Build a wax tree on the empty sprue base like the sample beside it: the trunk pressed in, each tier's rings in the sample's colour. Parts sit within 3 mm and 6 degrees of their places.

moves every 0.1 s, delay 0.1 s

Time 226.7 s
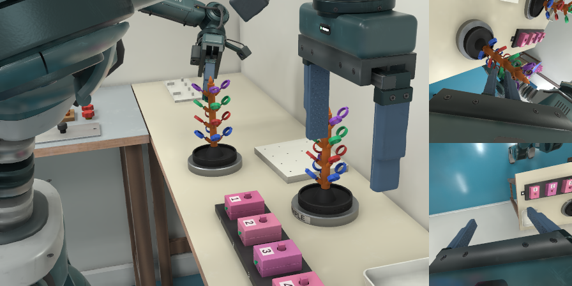C522 R526549363500600501473500596110e478502306 L492589547490566425515427434017e432525565

L500480519502496503500
L505482517504494506500
L510488511506491508500
L515493504507489509500
L518498499507487510500
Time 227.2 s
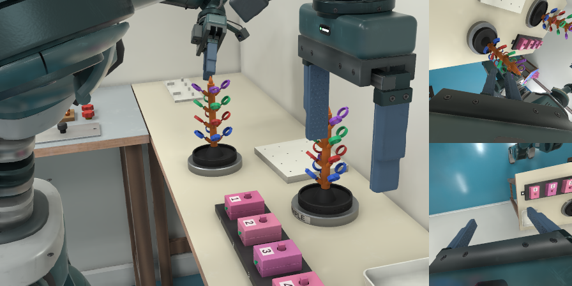C522 R526549363500600501473500596110e478502306 L494580555492570429530434431020e432522565

L519502495507486510500
L521505493508486510500
L521507491508486510500
L521508489507486509500
L521509489507486508500
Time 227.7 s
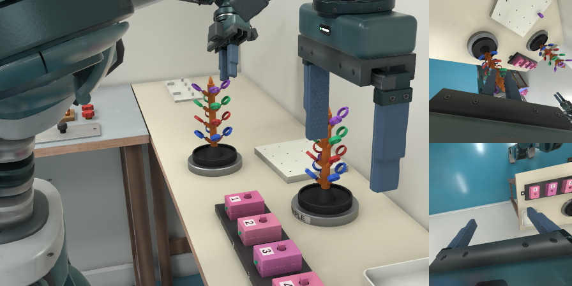C522 R526549363500600501473500596110e478502306 L505582552495578437559452435020e438521564

L522510488507485508500
L522511487507485508500
L522512486506485508500
L522513486506484508500
Re500500500 L522513486507484507500e518497493
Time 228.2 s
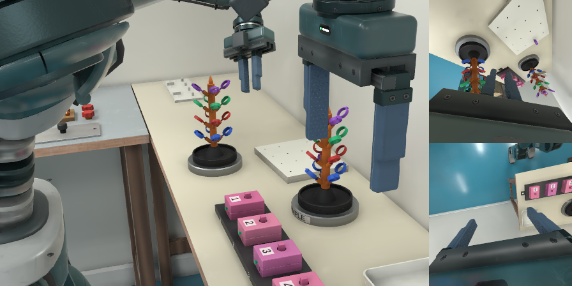C522 R526549363500600501473500596110e478502306 L518588545498584446582470451020e447521562

L522513485506484507500e519496492
L523513485506484506500
L523515485506483506500
L522515484506483506500
L522516484506483505500
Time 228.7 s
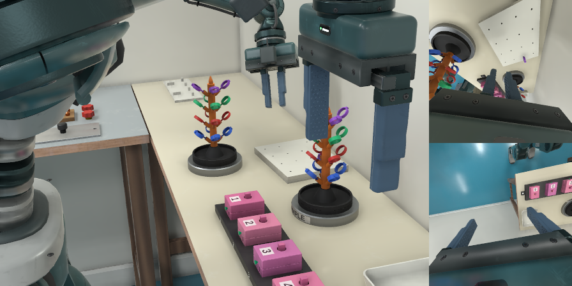C522 R526549363500600501473500596110e478502306 L530596537502590456596486476020e458521557

L523516484506483505500
L522516484505483505500
L522517484505483504500
L522517484505483503500
L520517484505484503500
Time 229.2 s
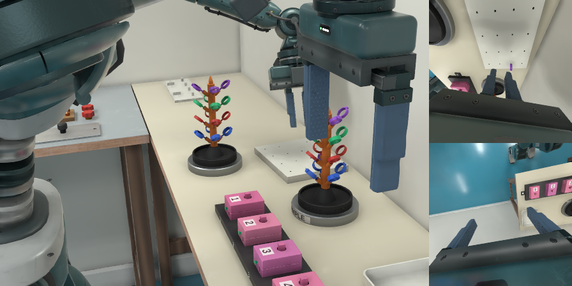C522 R526549363500600500473500596110e478502306 L543605529506594467600497507020e470523550

L517516486504486503500
L514514489504488502500
L510512493503491501500
L506510496502494501500
L502507498
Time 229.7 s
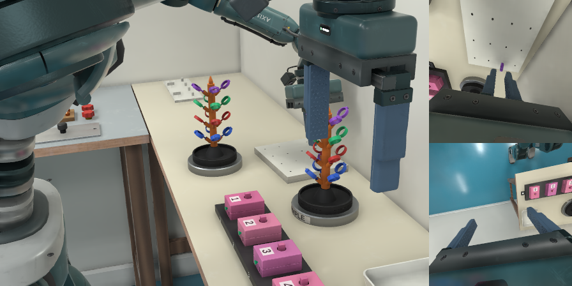C522 R526549363500600501473500596110e478502306 L551613523508596475596500529020e479526541

L501502499500499500500
hold
hold
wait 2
L501507499
L502514498
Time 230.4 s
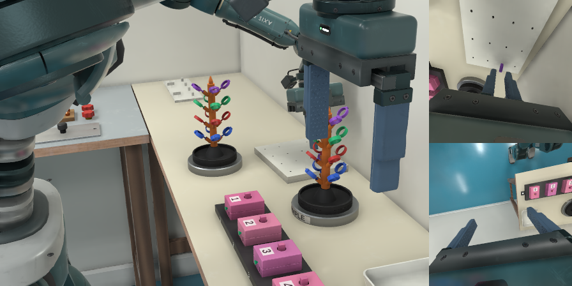C522 R526549363500600501473500596110e478502306 L551614522508597475595500531020e480527540

L501516498
L501514499
L501510499
L500506499
hold
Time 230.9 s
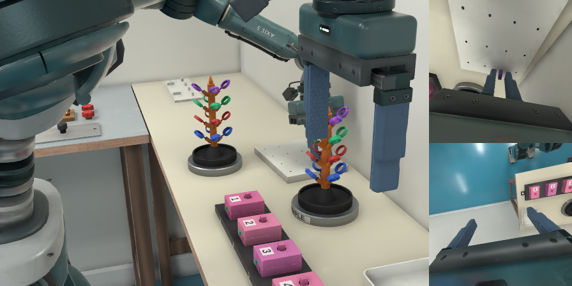C522 R526549363500600501473500596110e478502306 L552621521508597475595501531020e482532537

L500501500
L500501500500500500480
hold
hold
hold
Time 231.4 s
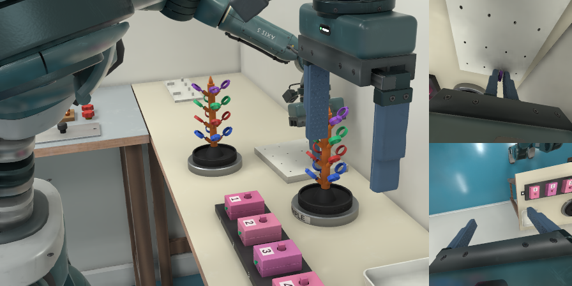C522 R526549363500600501473500596110e478502306 L552622521508597475595500531007e482532537

L500499500
L500496500
L500491500
L500484500
L499478501
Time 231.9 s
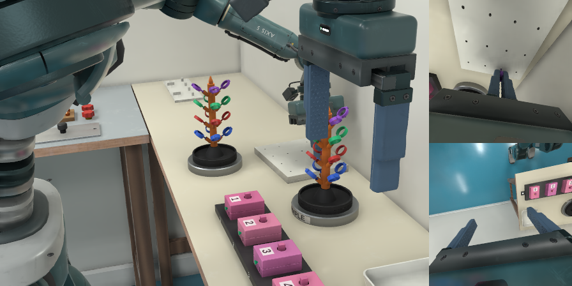C522 R526549363500600501473500596110e478502306 L552620521508597475595500531006e482531538

L495478503499504499500
L490480507497509498500
L485479512496514498500
L480477515495517497500
L478477517495518496500
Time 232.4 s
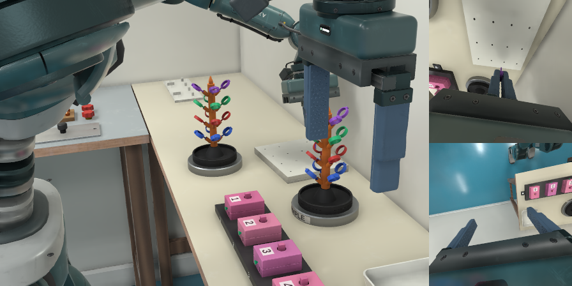C522 R526549363500600501473500596110e478502306 L548609524507596471598498519006e476524545

L477478517495518496500
L477480517494518496500
L477480517494517496500
L477481517494517495500
L476481517494517495500
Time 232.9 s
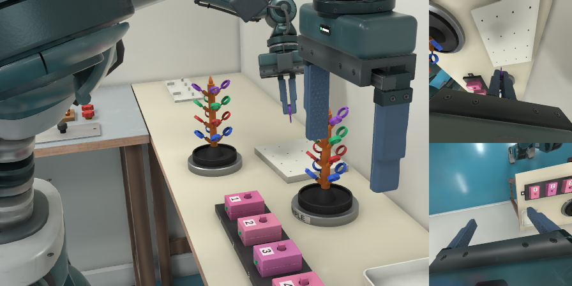C522 R526549363500600501473500596110e478502306 L535597533504592460599490486006e462521555

L476481516494517494500
L477482516494517494500
L477483516494517493500
L477483516494516493500
L477483515493516493500e483497507
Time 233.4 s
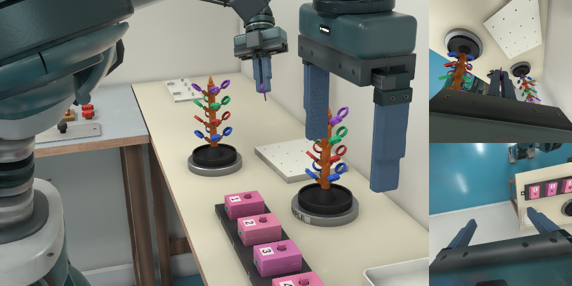C522 R526549363500600501473499596110e478502306 L522586542500586450587475458006e450520561

L477484515493516493500e485497504
L478485514493516492500e485499505
L478487513493516491500e484500504
L478487512493515491500
L478488512493515491500
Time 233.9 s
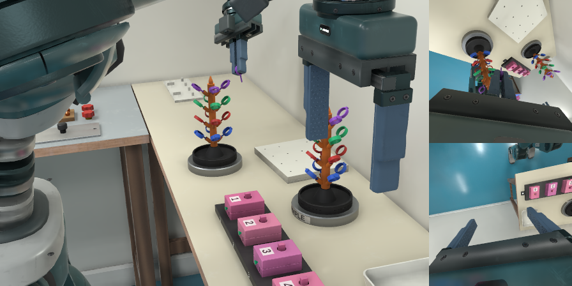C522 R526549363500600501473500596110e478502305 L509578550496580440566457439006e440519563

L478489511493515491500
L479491509493514491500
L479493506492514490500
L480496503492514490500
L484502499493513490500
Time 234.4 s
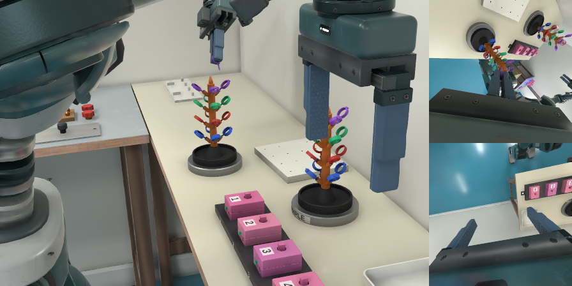C522 R526549363500600501473500596110e478502305 L497572555493572431538438431006e433519565

L488507493494511491500
L492512488495508494500
L497515485497505496500
L501514486
L502510490
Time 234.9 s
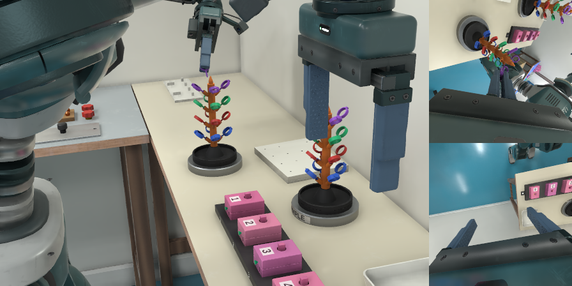C522 R526549363500600501473500596110e478502305 L491576550490566426516427433006e429522565

L501506494
L500504497
L500502499
hold
hold
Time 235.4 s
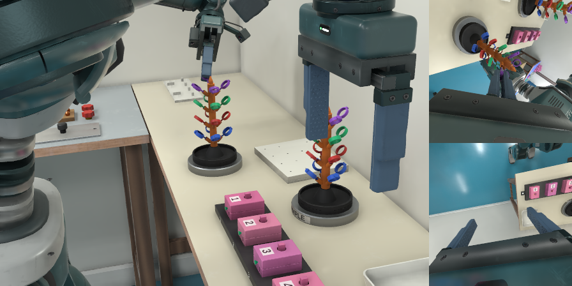C522 R526549363500600501473500596110e478502305 L492580547490566426515427433006e429522565

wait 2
L501501498499500500500
L501502496
L501503496
L500504496
L500504496
L501504497
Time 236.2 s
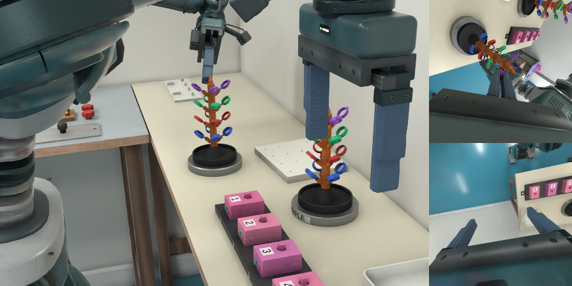C522 R526549363500600501473500596110e478502305 L492581545490565425515427434006e430523565

L501504497
L501503497
hold
hold
hold
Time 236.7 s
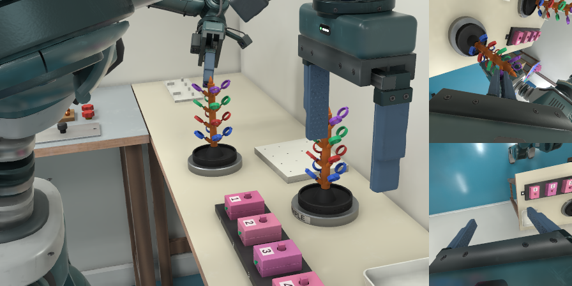C522 R526549363500600501473500596110e478502306 L493582544490565425515427434006e430523565

hold
hold
hold
L499500499
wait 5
L500501500500500501510
hold
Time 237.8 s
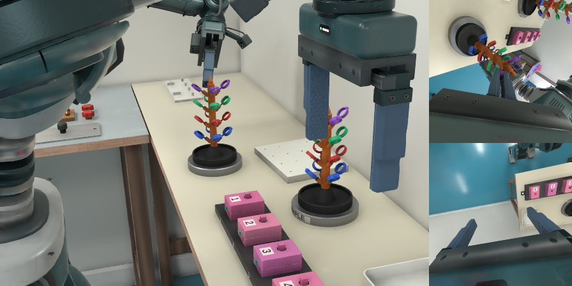C522 R526549363500600501473500596110e478502305 L493582544490566425515427434006e430523565

L500500500500500500500
hold
L499498501
L499496504
L499492509
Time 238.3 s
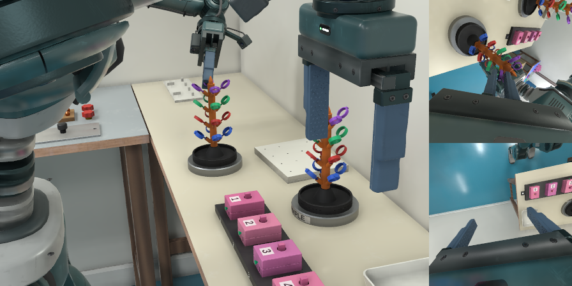C522 R526549363500600501473500596110e478502305 L492582544490566425516427434016e430523565

L498486513
L496480518500500500540
L495475522500500500540
L496470523500500500540
L496465522500500500535
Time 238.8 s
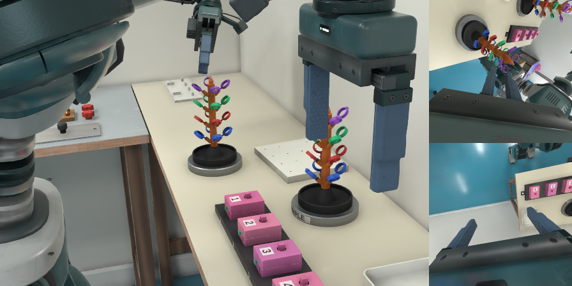C522 R526549363500600501473500596110e478502305 L491573552490566425516427434025e428521565

L497464518
L497467512e503490499
L498471507
L499477504
L500484502
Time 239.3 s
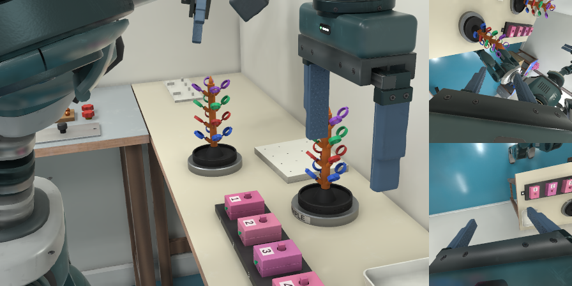C522 R526549363500600501473500596110e478502305 L489555561490566425516427434060e429517565

L500489500e501493499
L500494500e500493499
L500497500
hold
hold
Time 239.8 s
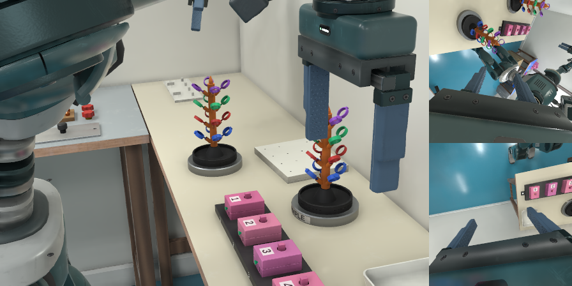C522 R526549363500600501473499596110e478502306 L489550561490566425516427434060e429514565

hold
hold
hold
hold
hold
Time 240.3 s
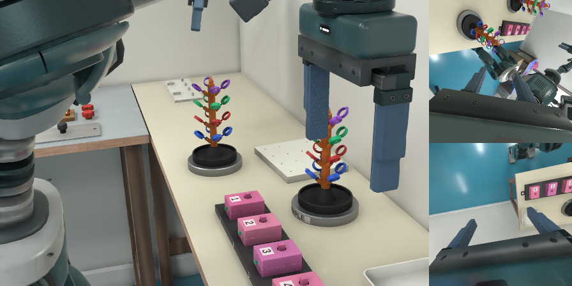C522 R526549363500600501473500596110e478502306 L489550561490566425516427434060e429514565

hold
hold
hold
hold
hold
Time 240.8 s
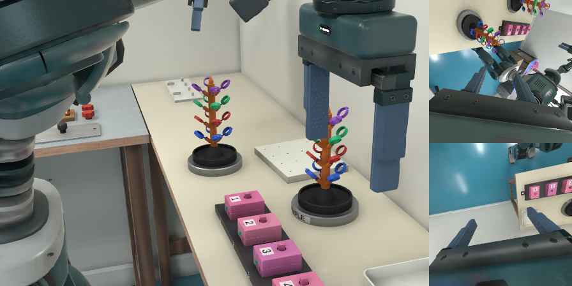C522 R526549363500600501473500596110e478502306 L489550561490566425516427434060e429514565

done
